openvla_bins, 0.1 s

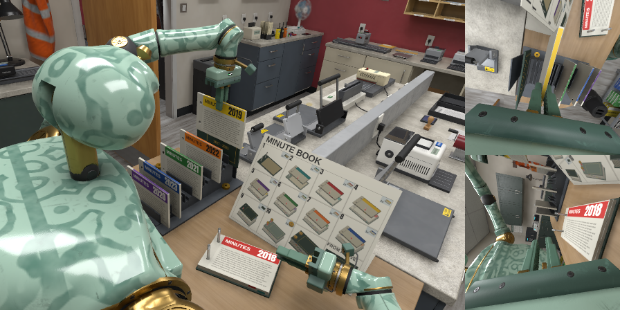R 119 236 767, -86 -26 45, 18 67 72, 14. L -36 -155 1004, -10 86 50, -63 33 -70, 7. Base. Camera 715, 8 -86 -51

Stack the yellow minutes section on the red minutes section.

121 120 129 146 129 124 93 125 140 113 124 120 128 0 128 128 128
